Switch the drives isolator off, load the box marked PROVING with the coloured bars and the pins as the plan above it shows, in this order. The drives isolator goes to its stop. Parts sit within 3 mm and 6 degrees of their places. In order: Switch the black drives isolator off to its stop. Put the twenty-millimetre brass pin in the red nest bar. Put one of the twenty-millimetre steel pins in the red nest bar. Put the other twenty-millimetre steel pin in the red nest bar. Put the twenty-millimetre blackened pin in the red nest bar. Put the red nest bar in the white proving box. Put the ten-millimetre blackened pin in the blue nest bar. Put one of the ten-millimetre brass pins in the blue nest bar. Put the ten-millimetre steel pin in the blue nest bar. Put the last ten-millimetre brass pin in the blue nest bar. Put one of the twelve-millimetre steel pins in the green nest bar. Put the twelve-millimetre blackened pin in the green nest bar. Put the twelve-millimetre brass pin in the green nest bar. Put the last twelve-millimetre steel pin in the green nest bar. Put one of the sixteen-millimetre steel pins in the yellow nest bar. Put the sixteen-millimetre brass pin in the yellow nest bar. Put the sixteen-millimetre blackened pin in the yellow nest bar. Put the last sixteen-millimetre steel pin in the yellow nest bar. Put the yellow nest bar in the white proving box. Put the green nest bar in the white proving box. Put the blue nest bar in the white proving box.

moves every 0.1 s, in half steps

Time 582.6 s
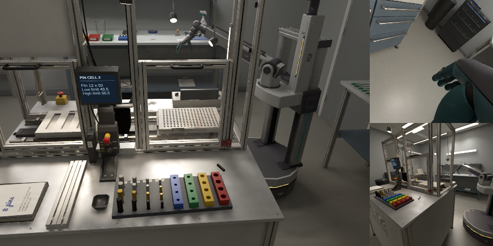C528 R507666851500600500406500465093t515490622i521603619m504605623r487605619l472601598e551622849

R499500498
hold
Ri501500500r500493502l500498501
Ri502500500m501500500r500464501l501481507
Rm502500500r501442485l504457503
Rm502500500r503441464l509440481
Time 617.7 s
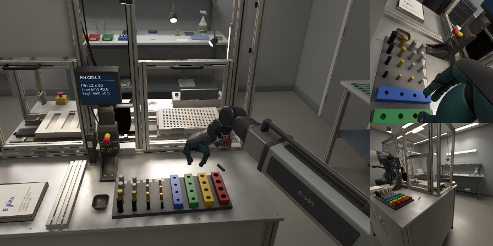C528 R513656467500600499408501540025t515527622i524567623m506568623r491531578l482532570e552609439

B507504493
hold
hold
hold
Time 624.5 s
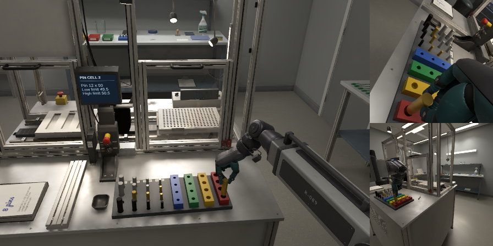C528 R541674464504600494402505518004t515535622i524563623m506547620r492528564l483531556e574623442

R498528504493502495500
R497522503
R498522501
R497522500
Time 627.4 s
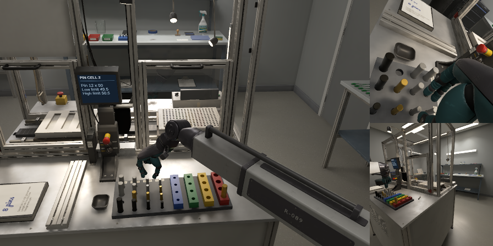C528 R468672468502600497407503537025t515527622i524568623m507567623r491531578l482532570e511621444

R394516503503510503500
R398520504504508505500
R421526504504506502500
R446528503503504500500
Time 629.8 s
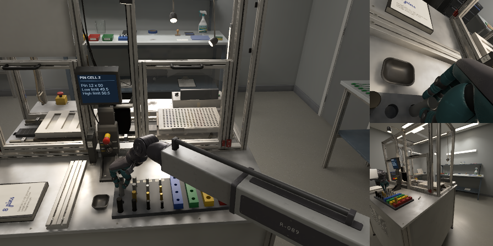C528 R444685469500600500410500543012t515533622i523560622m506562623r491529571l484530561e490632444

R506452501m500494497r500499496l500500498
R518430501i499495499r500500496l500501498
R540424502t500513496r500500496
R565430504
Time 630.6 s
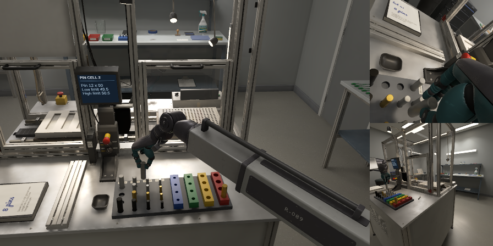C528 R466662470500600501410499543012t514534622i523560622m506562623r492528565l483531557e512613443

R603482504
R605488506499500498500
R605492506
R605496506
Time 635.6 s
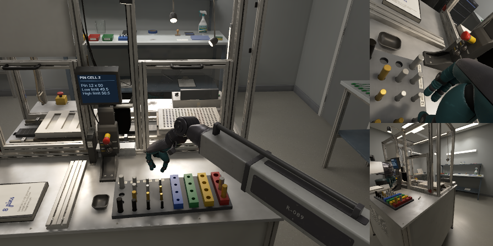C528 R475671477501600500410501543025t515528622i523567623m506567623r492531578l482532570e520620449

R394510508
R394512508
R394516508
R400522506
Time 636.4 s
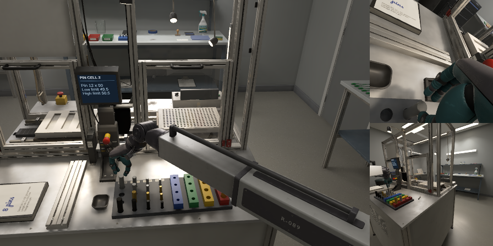C528 R443678480501600500410501543024t515528622i523567623m506567623r492531578l482532570e487627454

hold
hold
hold
hold
R500514500
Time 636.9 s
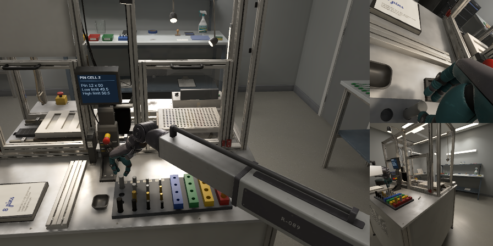C528 R443678480500600500410500543024t515528622i523567623m506567623r492531578l482532570e487627454

R500526500t500502500m500498500
R498530501t500506500i500496500m500495500
R498528501m500495500
R500520500t500505500i500496500m500495500
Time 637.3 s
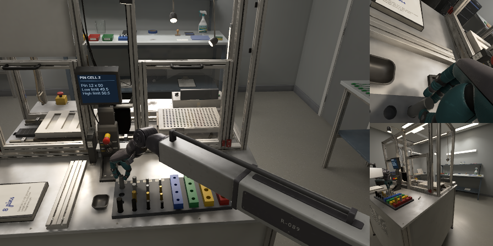C528 R443684480500600500410500543017t515532622i523565623m506563623r492531578l482532570e487632454

R500508500t500502500i500496500m500495500
Rt500500499i500496500m500500499
Rt500503499i500499500m500498499
Rt501510497i500498500m500496498r500499497l501500499
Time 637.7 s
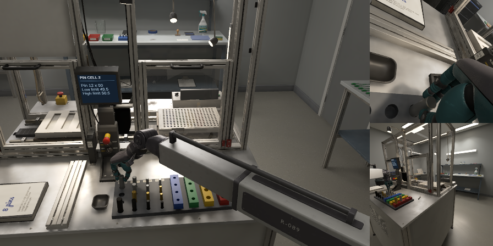C528 R443685480500600500410500543015t515532622i524562623m506562623r492531578l482532570e487633454

Rt501512496i500497499m500494498r500499496l501499496
Rr500499496l502499496
Ri499495499r500499496l502499496
R500498500t501509497m499494498r500499496l502500496
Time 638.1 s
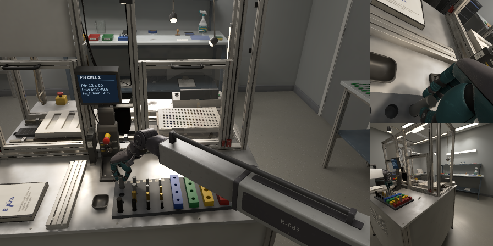C528 R443685480500600500410500543013t515534622i524563623m507562623r492530574l483531566e487633454

R500482500r500499496l501499496
R502464499t501510497r500499496l501499496
R513440500r500499496l500499496
R527426502r500499496
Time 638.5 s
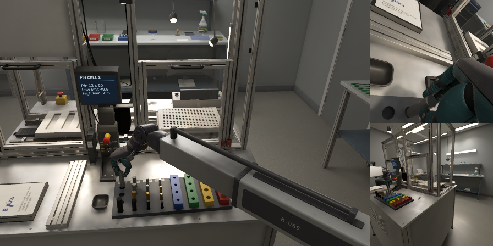C528 R443680480500600500410500543012t515534622i524562623m506561623r492529570l484530561e489627454

R552424504t501511496i499494499m500494498r500499496l500500498
R575434504t501513495i499493498m500493497r500500496
R591450504499500498500l500501499
R599462505r500500497l500501499
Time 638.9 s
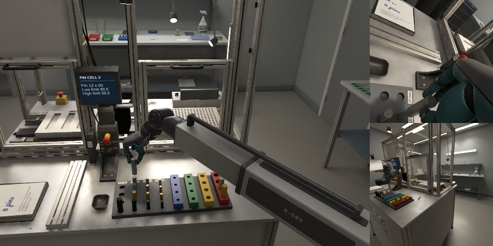C528 R456665480500600500410500543012t515534622i524562623m506560623r492528566l483530558e502615453

R601474504
R603480504
R605486506r499501498
R605490506
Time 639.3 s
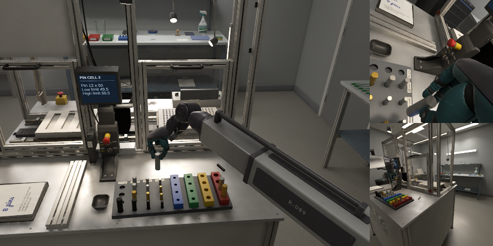C528 R482659481500600500410500543012t515534622i524562623m506560623r492528565l483531557e523611452

R605494506
R605496506
R605500506
R605504506
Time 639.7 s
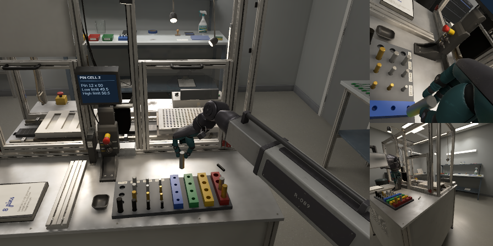C528 R505658481500600500410500543012t515534622i524562623m506560623r492529564l483531556e543610451

R605510506
R605514506
R602522506
R595530506
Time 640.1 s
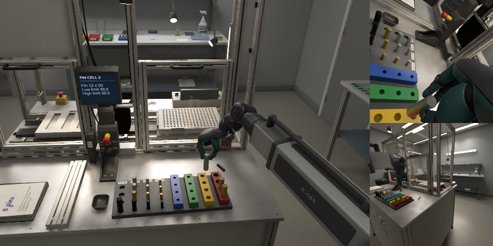C528 R527661482500600500410500543012t515534622i524562623m506560623r492529564l483531556e563613450

R569536503
R541538503
R517526502
hold
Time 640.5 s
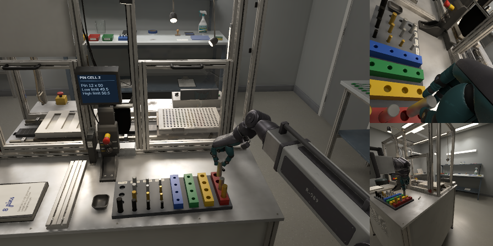C528 R538668482500600500410500543012t515534622i524562623m506560623r492529564l483531556e572619450

hold
hold
R498514501
R497528503
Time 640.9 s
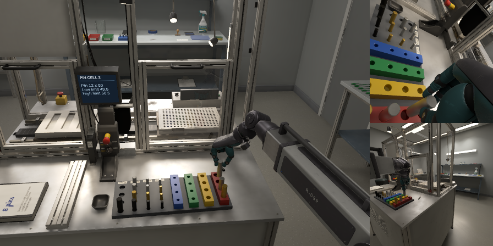C528 R538669482500600500410501543012t515534622i524562623m506560623r492529564l483531556e572620450

R497532503
R498530501i498492499
R498528501
R498522501
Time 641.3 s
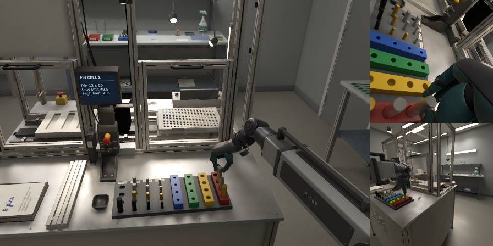C528 R538676483500600500410500543012t515534622i524562623m506560623r492529564l483531556e572625451

R499522498
R499530498
R498522501m501496499
hold
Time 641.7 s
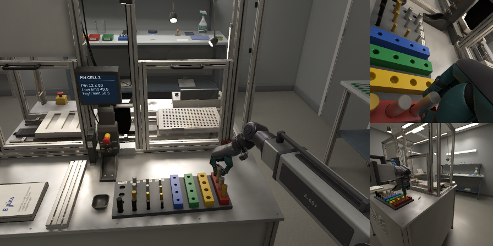C528 R538679483500600500410500543011t515534622i523562623m506559622r492529564l483531556e572628451

R500508500
hold
R500506500
R500500500
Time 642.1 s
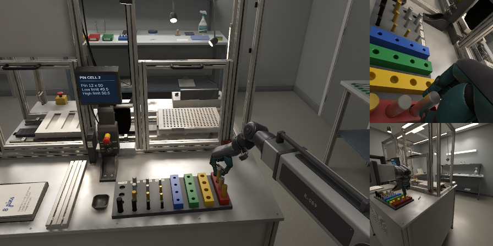C528 R538679483500600500410500543011t515534621i524562623m507559622r492529564l483531556e572628451

R500494500
R500494503492500506500
R499496506489500512500
R499498506492500509500
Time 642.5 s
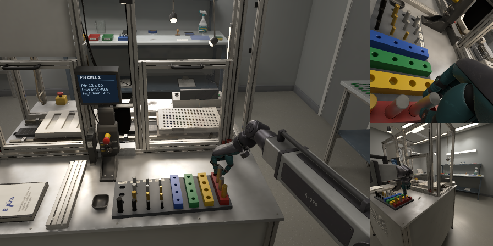C528 R539679483497600496410499543012t515534622i524562623m507559622r492529564l483531556e574628453

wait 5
R497500500
hold
hold
R497498497501500494500
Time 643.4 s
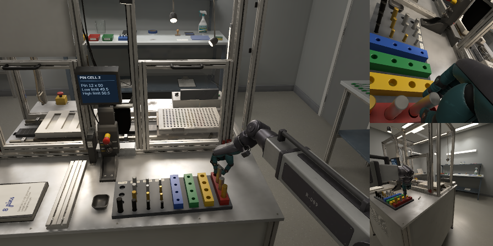C528 R538679483494600494410498543012t515534622i524562623m507559622r492529564l483531556e574628454

R498496494502500490500
R496500498
R495508504
R497514503
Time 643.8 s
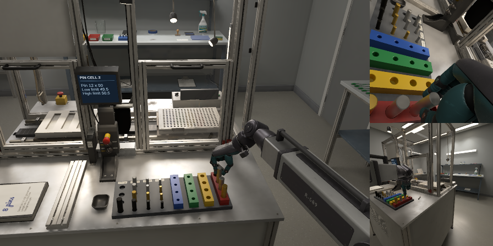C528 R538679483499600495410501543012t515534622i524562623m507559622r492529564l483531556e573628453

R497516500
R499518498
R499516498
R497510500
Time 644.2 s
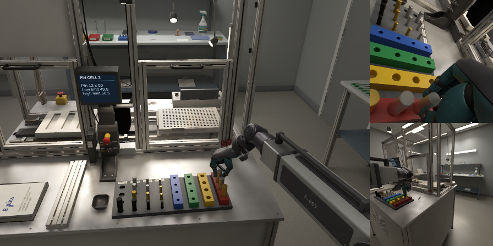C528 R538683483499600495410501543012t515534622i524562623m507559622r492529564l483531556e573631453

R497502500
hold
hold
Rt501510497i499494498m500497499r500500499
Rt500503499i500498500m500499500
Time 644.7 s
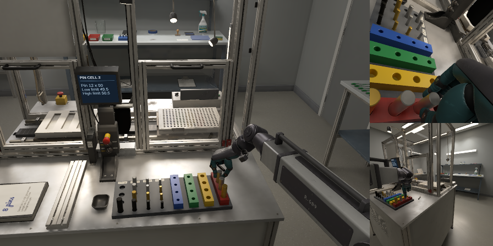C528 R538683483499600495410501543012t515534622i524562623m507559622r492529564l483531556e573631453

R497498500t500499500i500501500m500501500r499500500
Rr499500500
Ri500501500m500501500r500500499
R497494500t500499500i500501500m500501500r500500499
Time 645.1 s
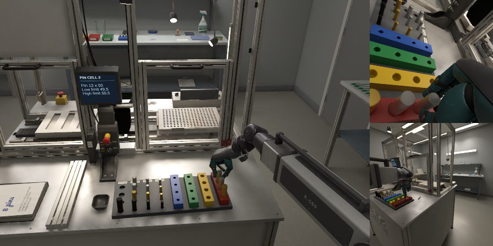C528 R538683483499600495410501543015t515532622i524564623m507561623r492529565l483531557e573631453

R497472500t500497500i500503500m500503500
R493452498t500499500i500501500m500502500r500500501l500500501
R465448485t500497500i500504500m500505500r500500502l500500502
R432456473i500502500r500500503l500499505
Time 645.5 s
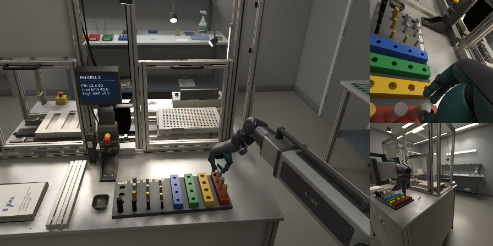C528 R535675482499600495410501543020t515530622i524566623m507564623r492529566l483531557e570624452

R407472464502500499500r500502506l500500505
R399486460r500502506l500501508
R396492460r500502505l500501505
R396496460501500502500
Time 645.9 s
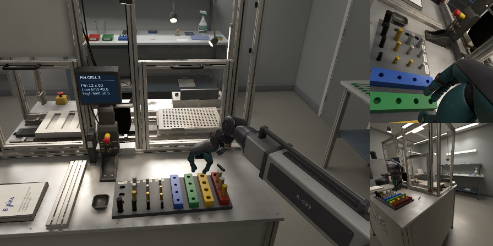C528 R515670474500600496410502543024t514528622i524567623m507567623r492531573l482531565e553620445

R396498460r499501503l500501502
R397500457503500500500l500501502
R398502459r500500502l500501502
R396504460r500500502l500501502
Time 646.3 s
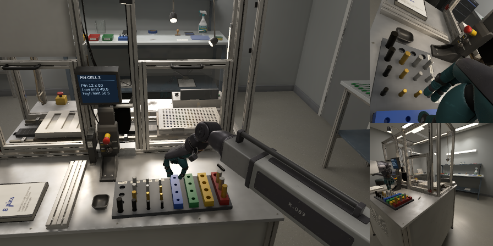C528 R492670465500600498410501543024t514528622i524567623m507567623r491531576l482532567e534620438

R396506460l500500504
R398508459501500502500r500500501
R398510459l500500501
R399512460503500500500l500500501
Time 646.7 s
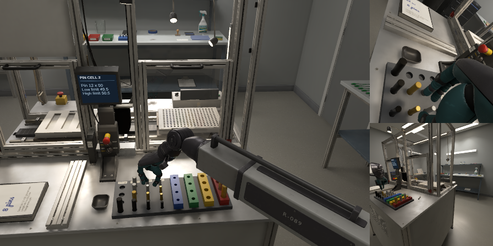C528 R472672458500600498410501543024t514528622i524567623m507567623r491531578l482532570e514622432

R399514460
R403520462
R423526472
R448526480
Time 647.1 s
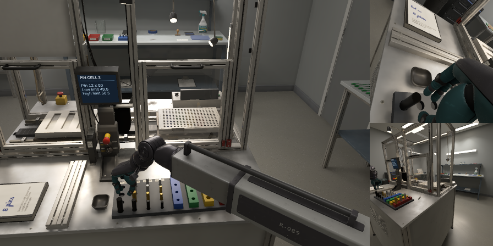C528 R450676450501600499410501543024t514528622i524567623m507567623r491531578l482532570e496625426

R474518490
hold
hold
hold
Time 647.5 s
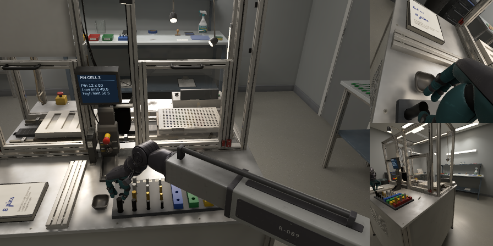C528 R446678448500600500410501543024t514528622i524567623m507567623r491531578l482532570e493627425

hold
hold
R500500503
hold
R501498502
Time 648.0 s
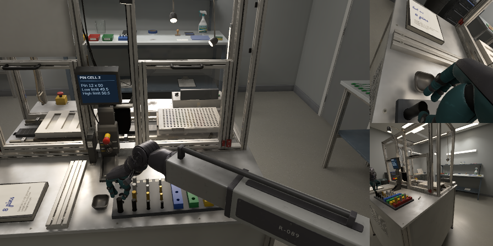C528 R446678448500600500410500543024t514528622i524567623m507567623r491531578l482532570e493627425

hold
hold
R498514501
R498528501502500499500t501502500i500496500m500498500
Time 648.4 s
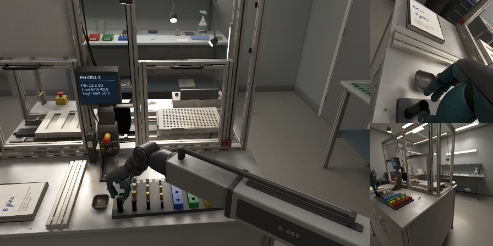C528 R447680448500600500410501543024t514528622i524567623m507567623r491531578l482532570e493628425

R500532500t501505500i500493499m500495500
R500528500i500493499
R500518500t500505500i500495499m500495500
R498508501t499500500i500502500m500495500
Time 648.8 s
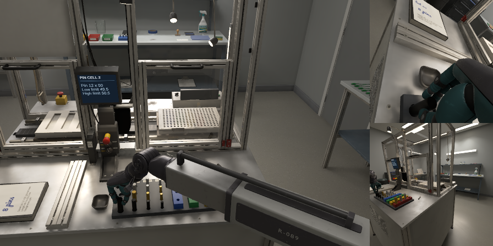C528 R447685448501600500410501543015t515532622i524561622m507562623r491531578l482532570e493632425

Rt500504498i499501500m499498499l501500500
Rt501510497i499498500m499496498r500499496l501500497
Rt501510497l502499496
Rt500507498m500496498r500499496
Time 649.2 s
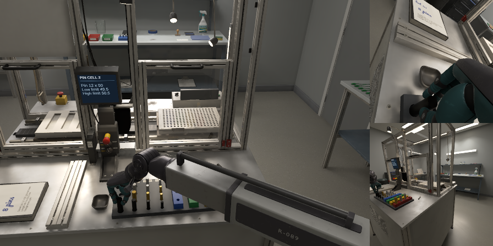C528 R447685448501600500410501543013t515534622i524562623m506562623r491531575l483531567e493633425

Rt500507498i499496499m500495498r500499496l502500496
Rr500499496l501499496
R501496502r500499496l501499496
R501482502i500497499r500499496l501499496
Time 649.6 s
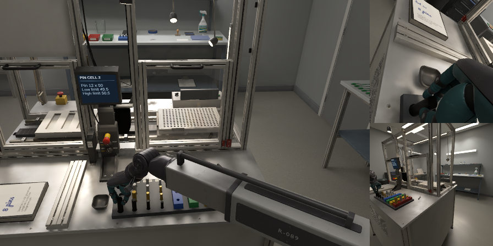C528 R447685449501600500410501543013t515533622i523562623m506562623r492529571l483530562e493633425

R501464502t500508497r500499496l501500497
R513440507r500499496l501500498
R528426516t500509497i499496499m500494498r500499496l500500498
R551426528
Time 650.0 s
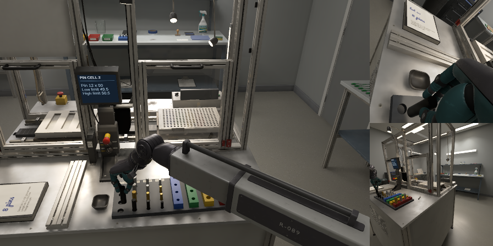C528 R451671451500600500410500543013t515534622i524561622m506562623r492528567l483530558e496623426

R573440539t501510496i499495499m500493497r500500496l500501499
R585456545t501511496i499494499l500501499
R592468547t501512496m500492497
R593478549r500501498
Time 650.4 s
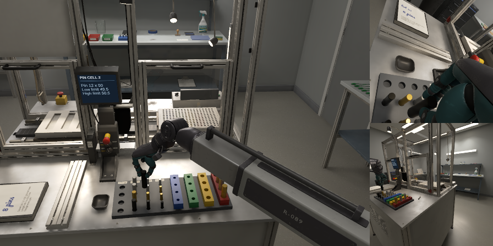C528 R470662460500600500410500543012t515534622i523561623m507562623r492528565l483531556e512614433

R594486550r500501498
R594492550m499493497
R594494550
R594496550
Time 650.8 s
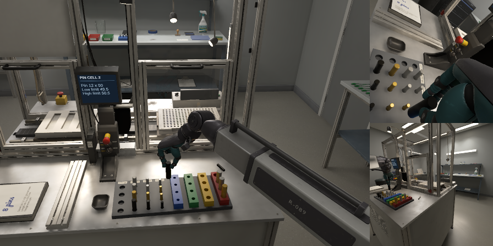C528 R489661469500600500410500543012t515534622i523561622m506561623r492529564l483531556e530612441

R594498550
R594502550
R594504550
R594508550
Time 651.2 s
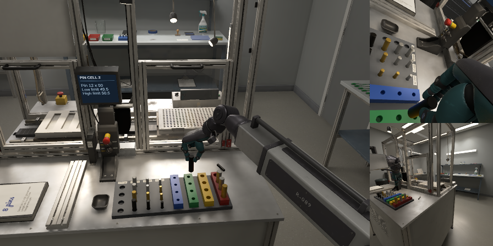C528 R513661481500600500410500543012t515534622i523561622m506561623r492529564l483531556e548613449

R593510549
R593514549
R589520547
R567526536
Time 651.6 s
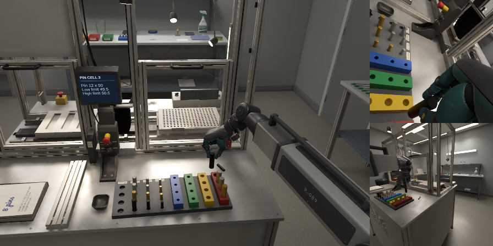C528 R531664490500600500410500543012t515534622i523561622m506561623r492529564l483531556e565616458

R543526525
R520516512
R505506503
hold
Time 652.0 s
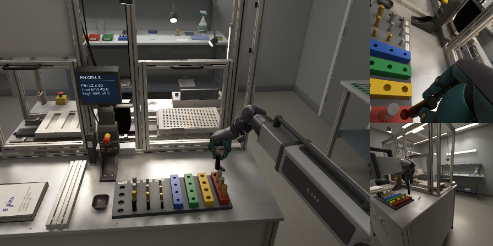C528 R537668493500600500410500543012t515534622i523561622m506561623r492529564l483531556e571619461

hold
hold
Rt500512496
hold
R496498498
